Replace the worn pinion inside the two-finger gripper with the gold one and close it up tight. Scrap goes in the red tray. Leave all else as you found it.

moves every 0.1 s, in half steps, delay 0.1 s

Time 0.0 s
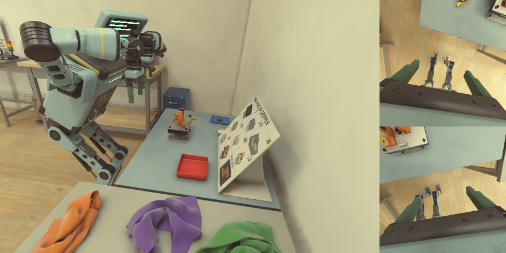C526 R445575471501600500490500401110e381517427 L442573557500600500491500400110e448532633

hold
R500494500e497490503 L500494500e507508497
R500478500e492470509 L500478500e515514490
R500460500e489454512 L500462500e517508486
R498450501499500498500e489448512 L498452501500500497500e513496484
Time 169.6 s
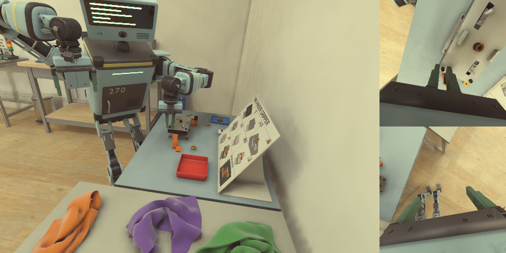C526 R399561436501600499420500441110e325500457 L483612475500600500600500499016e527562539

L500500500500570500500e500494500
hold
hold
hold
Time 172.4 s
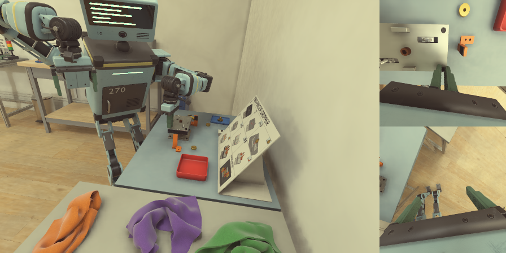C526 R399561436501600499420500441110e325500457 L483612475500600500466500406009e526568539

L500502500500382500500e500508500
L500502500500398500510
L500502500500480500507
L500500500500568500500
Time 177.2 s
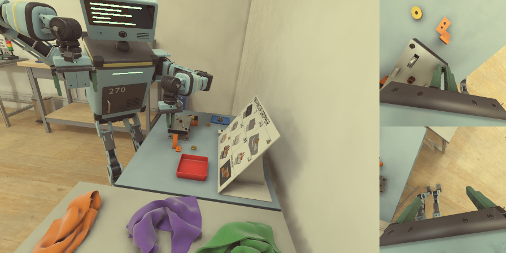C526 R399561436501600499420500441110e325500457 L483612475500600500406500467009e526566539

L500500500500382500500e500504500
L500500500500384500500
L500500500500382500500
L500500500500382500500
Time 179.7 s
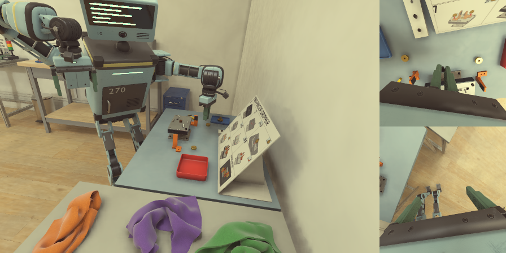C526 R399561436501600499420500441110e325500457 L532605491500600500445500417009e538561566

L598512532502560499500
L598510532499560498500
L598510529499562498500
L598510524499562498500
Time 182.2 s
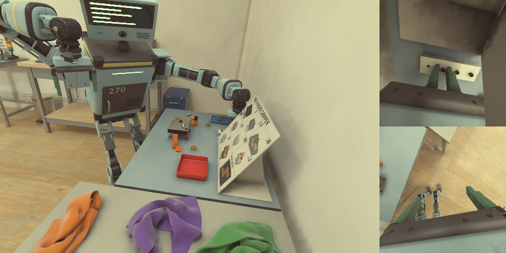C526 R399561436500600499420500441110e325500457 L572628498500600500401500516017e538569567

L500458500
L486442508500502500500
L462442520500506500500
L440454512500524500503e509480537
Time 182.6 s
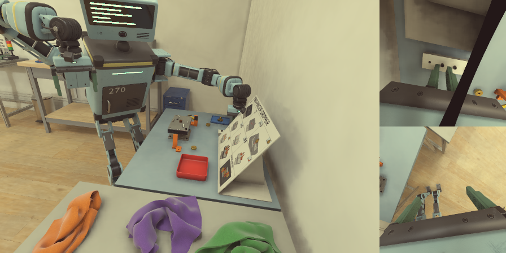C526 R399561436501600499420500441110e325500457 L571620499500600500401500517017e538566569

L419470485500554500500e504484512
L407482464501574502500
L407486457501580502500
L407484454500580500500
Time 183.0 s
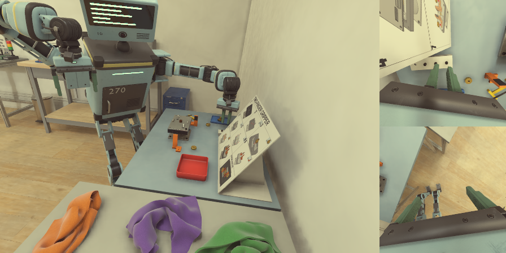C526 R399561436500600499420500441110e325500457 L558613498501600500410501543020e539563573

L407484457500580500500
L407484457501580502500
L405484456501580502500e487490452
L405484456500580500500e484488448
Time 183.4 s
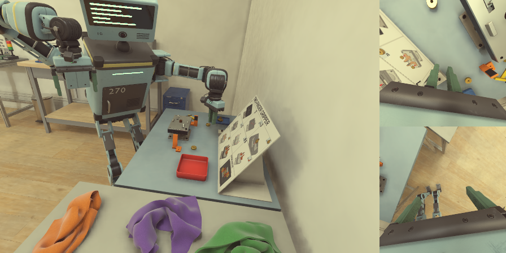C526 R399561436500600499420500441110e325500457 L535609487500600500457500590020e538563564

L409484457500578500500e482490445
L408486459500580500500e478494441
L411486459500578500500e475496443
L427498466500570500500e477498452
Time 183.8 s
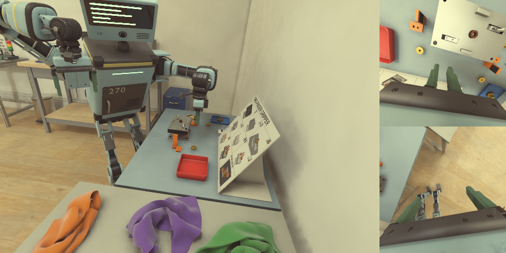C526 R399561436500600499420500441110e325500457 L514606478500600500516500599020e534561552

L457520478500558500500e485506471
L480528491501540502500
L495516497500518503500
hold
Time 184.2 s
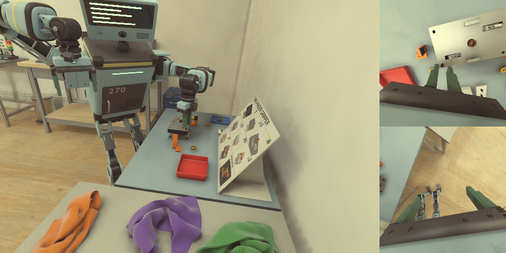C526 R399561436500600499420500441110e325500457 L503608473500600501557499582020e530562545

hold
hold
L500516500
L500528500500492500480
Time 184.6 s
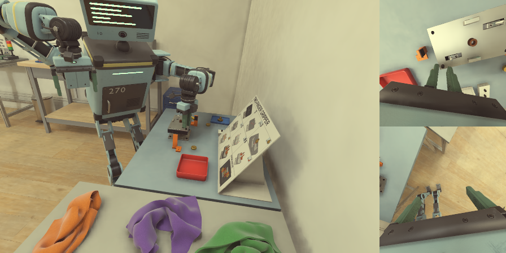C526 R399561436501600499420500441110e325500457 L503609472500600500559500581020e530562545

L500522500500454500500
L500506500500412500500
L500500500500392500500e500502500
L500500500500390500500
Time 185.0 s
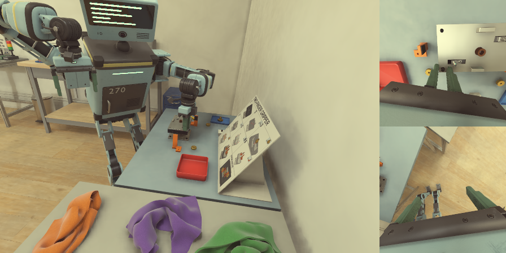C526 R399561436501600499420500441110e325500457 L503613472499600500528500596020e530565545

L500500500500388500500
L500500500500386500500
L500500500500388500500e499502498
L500500500501388502500
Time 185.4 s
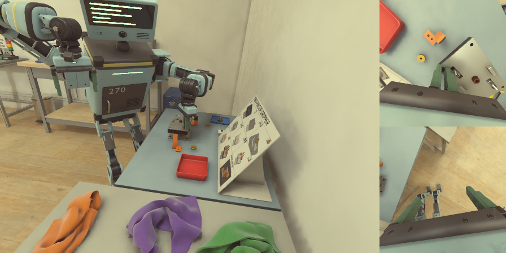C526 R399561436501600499420500441110e325500457 L503613472500600500447500585009e530566545

L500500500501388502500
L500500500500390500500
L498500501500388500500e500502500
L498500501500390500500
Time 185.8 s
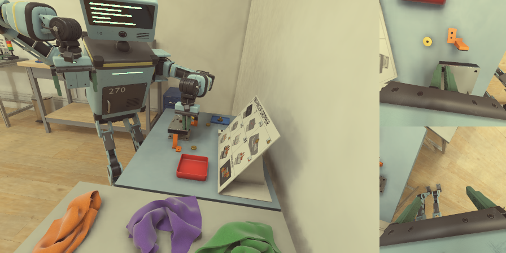C526 R399561436501600499420500441110e325500457 L503613472500600500401500517009e529568545

L498500501500388500500
L498500501500388500500
L498500501500388500500e499504498
L498500501498388501500
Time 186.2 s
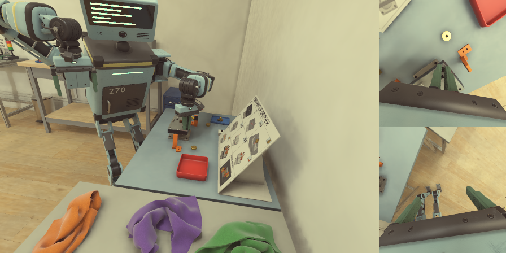C526 R399561436500600499420500441110e325500457 L503613472501600500416500446009e529569545

L498500501498390501500
L498500501500388503500
L497500500501388502500e497510500
L497500500500390500500
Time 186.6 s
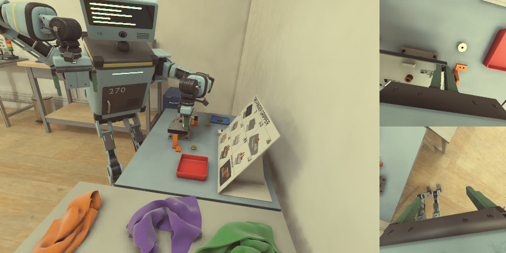C526 R399561436501600499420500441110e325500457 L503613472500600500495500400009e529571545

L497500500500388500500
L497500500500404500510e500506503
L497500500498484501507
L499500498500570500500
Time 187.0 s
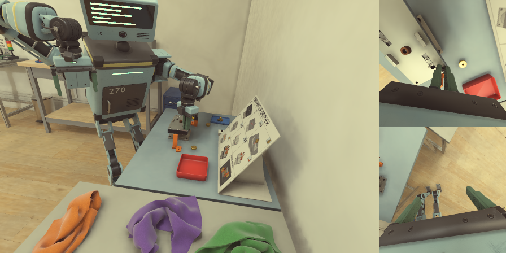C526 R399561436501600499420500441110e325500457 L503613473500600500562500421009e528573544

L502500499500610500500e508470504
L500500500500616500500
L501498502500616500500e505480503
L500500500500618500500
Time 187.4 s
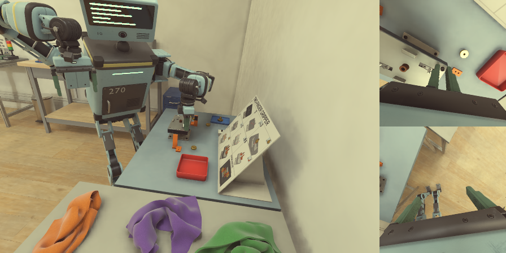C526 R399561436500600499420500441110e325500457 L503613472500600500507500400016e529568545

L502500499500618500500
L500502500500618500500e501490502
L500500500500618500500
L500498500500616500500
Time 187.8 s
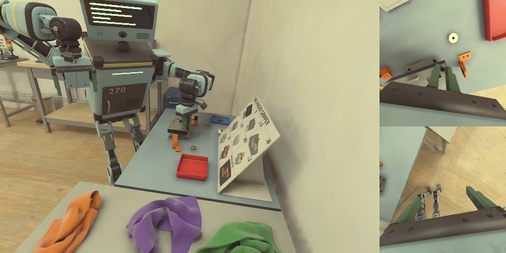C526 R399561436501600499420500441110e325500457 L503613472500600500427500432016e530566545

L500502500502618499500
L500500500500618500500e502492499
L500500500500618500500
L500500500500618500500
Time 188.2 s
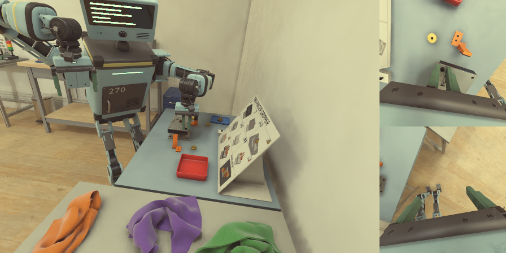C526 R399561436500600499420500441110e325500457 L503613472500600500401500514016e530565545

L500500500500618500500e500492500
L500500500500616500500
L500500500499618498500
L498502501500618500500e501494502
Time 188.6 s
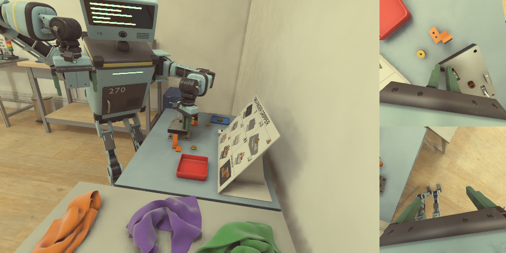C526 R399561436501600499420500441110e325500457 L503613472500600500448500585016e530564545

L500500500500618500500
L502500499500618500500
L500500500499618498500
L500500500499618498500e501492502
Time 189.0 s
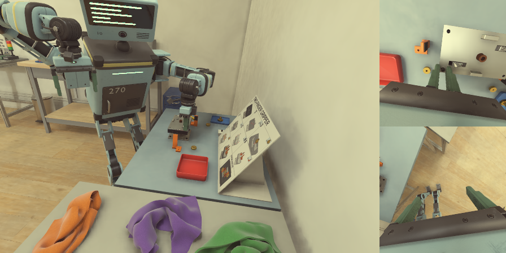C526 R399561436501600499420500441110e325500457 L503613472500600500534500594016e530563545

L500500500500618500500
L500500500500616500500
L500500500500618500500e501494502
L500500500500602500484
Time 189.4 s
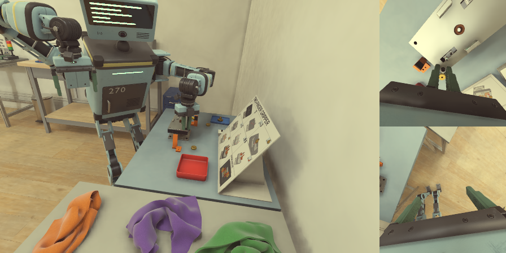C526 R399561436501600499420500441110e325500457 L503613472500600500594500534016e530562545

L500500500500518500500
L500500500500430500500
L498500501500390500500e500502500
L498500501500382500500
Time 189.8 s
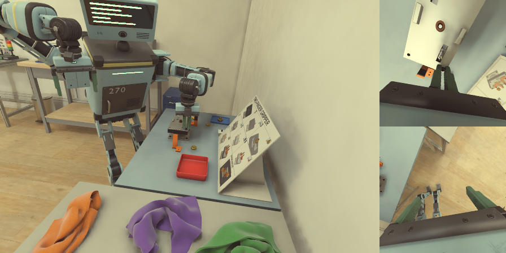C526 R399561436500600499420500441110e325500457 L503613472500600500598500518008e530562545

L498500501500382500500
L497500500500382500500e500502500
L497500500498384501500
L497500500498384501500
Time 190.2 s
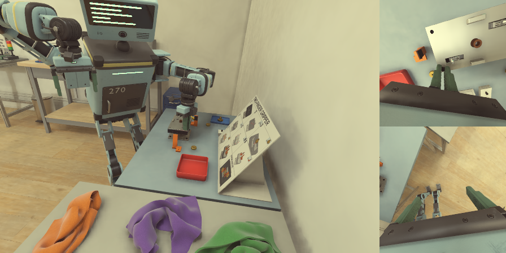C526 R399561436500600499420500441110e325500457 L503613472500600500548500588008e530563545

L497500500501382502500e499502498
L497500500501384502500
L497500500500384500500
L497500500500382500500
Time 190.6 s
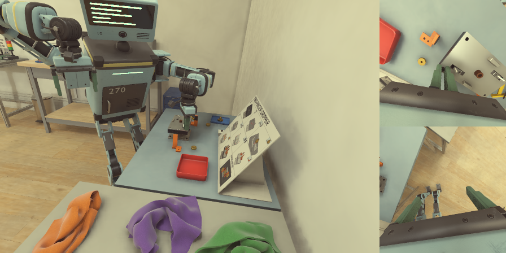C526 R399561436501600499420500441110e325500457 L503613472500600500464500593008e530563545

L497500500498382501500e500502500
L497500500498382501500
L499500498498382501500
L499500498500382500500
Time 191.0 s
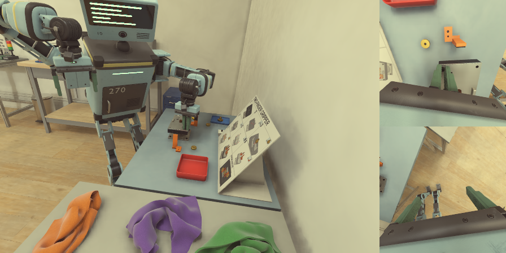C526 R399561436501600499420500441110e325500457 L503613472500600500405500530008e530564545

L499500498500382500500e499504498
L499500498498382501500
L499500498498384501500
L499500498498384501500e500504500
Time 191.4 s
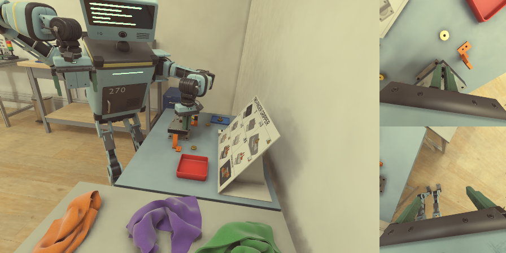C526 R399561436500600499420500441110e325500457 L503613472501600500411501454008e530566545

L499500498498382501500
L500500500498382501500
L500500500500382500500
L500500500500382500500e497504497
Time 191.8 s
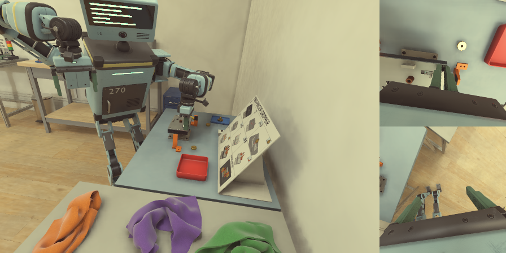C526 R399561436501600499420500441110e325500457 L503613472500600500489500401008e529568545

L500500500500382500500
L500500500500392500500
L500500500500432500500
hold
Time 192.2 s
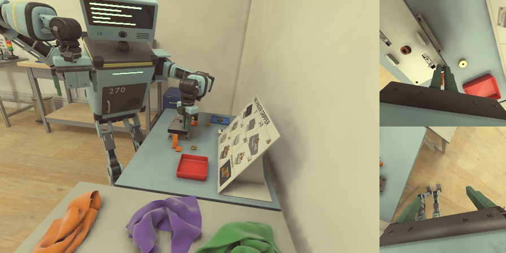C526 R399561436501600499420500441110e325500457 L503613472500600500568500427008e529569545

L500500500500496500500
hold
hold
L500500500500550500510e503492503
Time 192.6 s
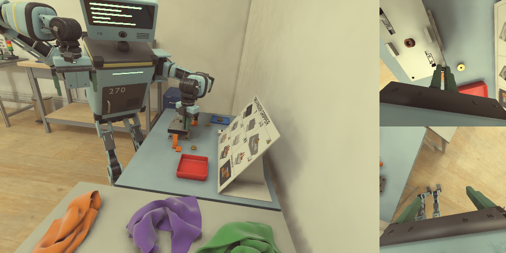C526 R399561436501600499420500441110e325500457 L503613472500600500576500435008e529570545

L500500500500598500508
L500500500500616500500
L498500501500618500500e504490505
L500500500500616500500
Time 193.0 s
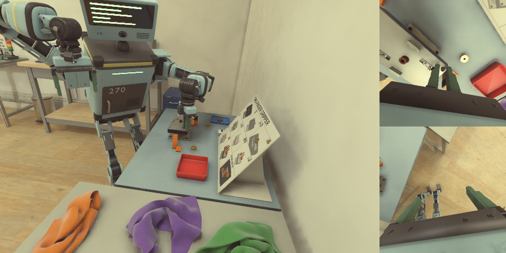C526 R399561436501600499420500441110e325500457 L503613472500600500528500404016e529569545

L500500500500616500500
L500500500500618500500e502490499
L500500500500618500500
L500500500500618500500
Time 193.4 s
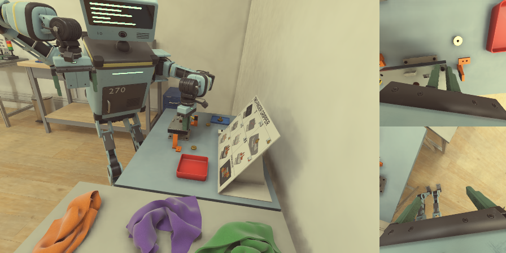C526 R399561436501600499420500441110e325500457 L503613472500600500453500412016e530567545

L500500500500618500500
L500500500500618500500e501492502
L500500500500618500500
L500500500500618500500
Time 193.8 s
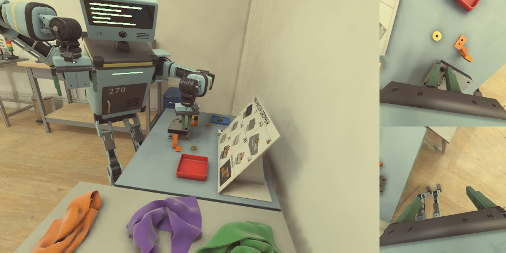C526 R399561436501600499420500441110e325500457 L503613472500600500402500481016e530566545

L500500500502618499500e501492502
L500500500499616498500
L500500500500618500500
L500502500500618500500e501494502
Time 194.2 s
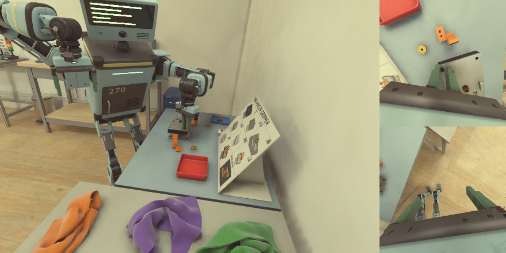C526 R399561436500600499420500441110e325500457 L503613472500600500423500564016e530564545

L500500500500618500500
L500500500500618500500
L500500500499616498500e501496502
L500500500499616498500
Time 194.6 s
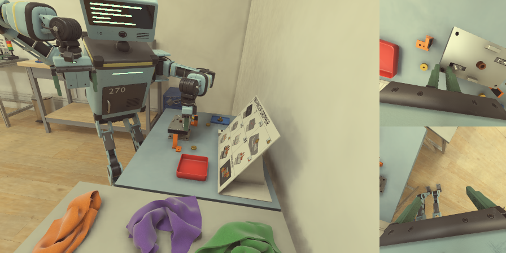C526 R399561436501600499420500441110e325500457 L503613472500600500512500599016e530563545

L500500500500618500500
L500500500500620500500e501492502
L500500500500618500500
L502500499500616500500
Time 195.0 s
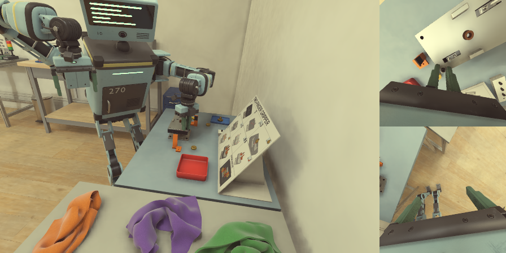C526 R399561436501600499420500441110e325500457 L503613472500600500585500553016e530562545

L500500500500602500484
L500500500500520500500e500496500
L500500500500432500500
L498500501500390500500
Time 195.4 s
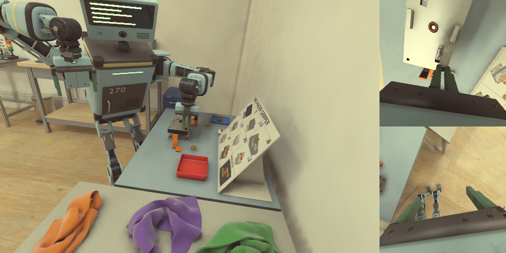C526 R399561436501600499420500441110e325500457 L503613472500600500600500499009e530562545

L498500501500382500500e500502500
L497500500500382500500
L497500500500382500500
L497500500500382500500e500502500
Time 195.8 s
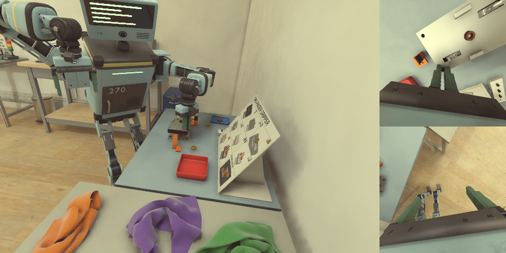C526 R399561436500600499420500441110e325500457 L503613472500600500567500574009e530562545

L498500501500384500500
L497500500498382501500
L497500500498382501500
L497500500498382501500e500502500
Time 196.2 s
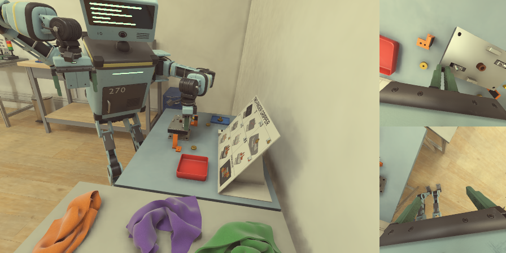C526 R399561436500600499420500441110e325500457 L503613472500600500484500599009e530563545

L497500500501384502500
L497500500501382502500
L499500498498382501500e500504500
L499500498498382501500
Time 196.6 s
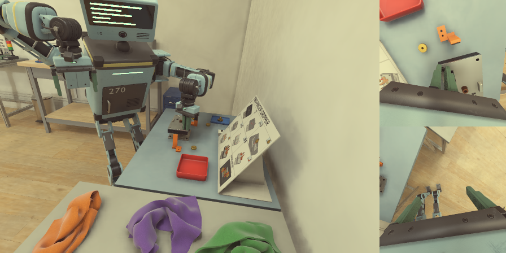C526 R399561436501600499420500441110e325500457 L503613472500600500420500560009e530565545

L499500498500384500500
L499500498500384500500
L499500498498382501500e500502500
L499500498498382501500
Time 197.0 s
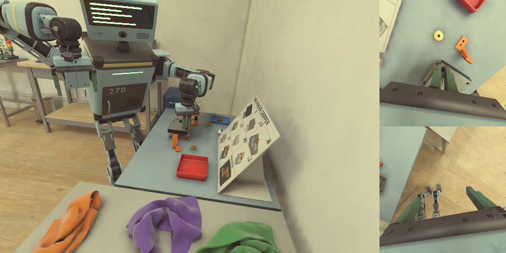C526 R399561436501600499420500441110e325500457 L503613472500600500406500465009e530566545

L500500500500384500500
L500500500500384500500
L499500498500382500500e499502498
L499500498500382500500
